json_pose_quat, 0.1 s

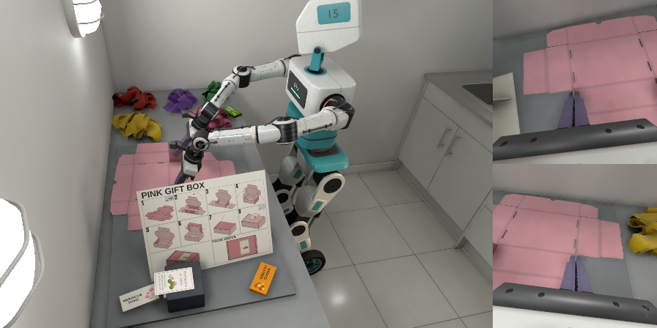R 700 32 945, 58 -7 -81, -12 -99 -1, 2. L 735 262 939, 42 -5 -90, -12 -99 0, 2. Base. Camera 807 1329 1932, -25 -74 -63, -96 28 6
{"right": {"position": [0.700, 0.032, 0.945], "rotation": [0.015, 0.949, -0.059, 0.308], "gripper": 0.002}, "left": {"position": [0.735, 0.262, 0.939], "rotation": [0.014, 0.974, -0.059, 0.218], "gripper": 0.002}, "base": [0.000, 0.000, 0.000]}

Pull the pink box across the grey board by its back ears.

{"right": {"position": [0.699, 0.031, 0.948], "rotation": [0.018, 0.949, -0.059, 0.308], "gripper": 0.000}, "left": {"position": [0.735, 0.263, 0.942], "rotation": [0.013, 0.974, -0.060, 0.219], "gripper": 0.000}}
